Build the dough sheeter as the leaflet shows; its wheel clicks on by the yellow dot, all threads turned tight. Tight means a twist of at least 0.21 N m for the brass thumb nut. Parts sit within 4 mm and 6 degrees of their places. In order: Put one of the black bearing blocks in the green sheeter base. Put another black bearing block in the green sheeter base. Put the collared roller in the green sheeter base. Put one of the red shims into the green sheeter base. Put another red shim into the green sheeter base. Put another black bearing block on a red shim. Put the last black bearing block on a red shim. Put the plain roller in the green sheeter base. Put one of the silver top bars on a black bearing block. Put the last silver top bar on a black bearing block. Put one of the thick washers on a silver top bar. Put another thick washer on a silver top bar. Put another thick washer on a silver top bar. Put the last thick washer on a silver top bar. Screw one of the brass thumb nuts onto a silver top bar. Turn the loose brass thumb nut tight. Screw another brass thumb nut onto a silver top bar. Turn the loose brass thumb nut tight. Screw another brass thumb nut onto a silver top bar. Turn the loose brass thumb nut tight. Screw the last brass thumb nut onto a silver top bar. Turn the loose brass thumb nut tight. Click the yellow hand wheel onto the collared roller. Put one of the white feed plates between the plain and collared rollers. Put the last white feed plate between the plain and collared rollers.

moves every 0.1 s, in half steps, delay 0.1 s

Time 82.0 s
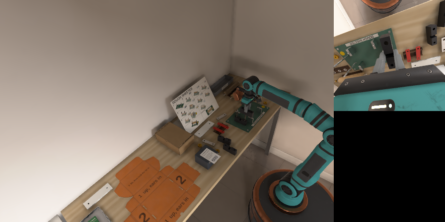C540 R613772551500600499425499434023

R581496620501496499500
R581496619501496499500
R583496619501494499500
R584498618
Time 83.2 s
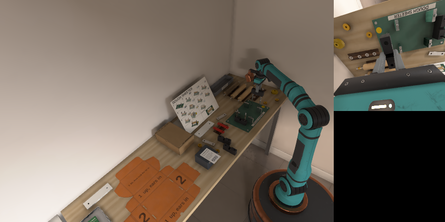C540 R649774605500600500429500429023

R501498499
hold
R501498499
R500506497
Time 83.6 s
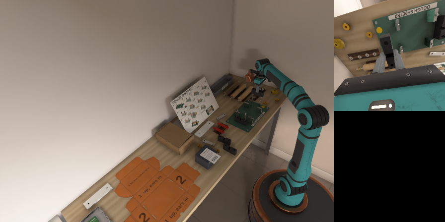C540 R649774605500600500429500429023

R500516497499500501500
R500520497
R501524499
R501538499
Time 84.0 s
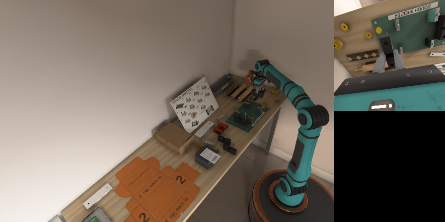C540 R649777605499600499429499429023

R500560497
R500584497
R500596497
R503600497
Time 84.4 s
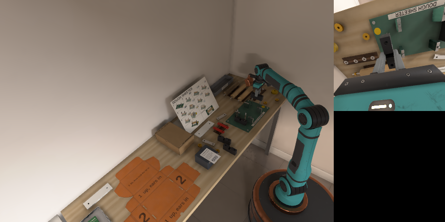C540 R649787605499600499429499429023

R503594497
R501572496
R500546497
R500520497
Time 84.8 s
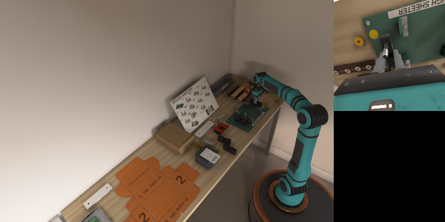C540 R649804605499600499429499429023

R500506497
hold
hold
R501498499500500500510
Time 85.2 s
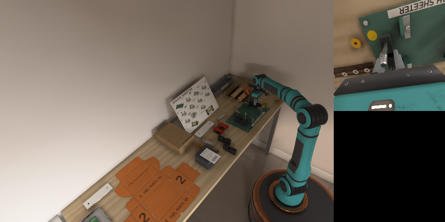C540 R649807605499600499429499429023

R501498499500500500506
hold
hold
R501488496
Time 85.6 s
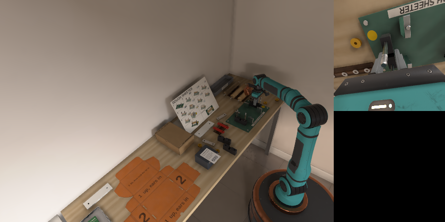C540 R649807605499600499429499429029

R500470497
R501438499
R501406499
R501382504500516500523
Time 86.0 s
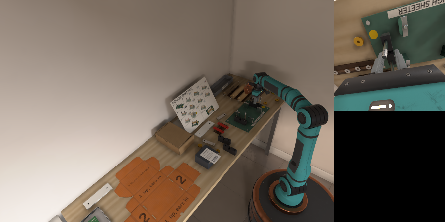C540 R649801605499600499429499429029

R497374511500542500500
R491394533499568499500
R481428557498584499500
R475474582499596497500
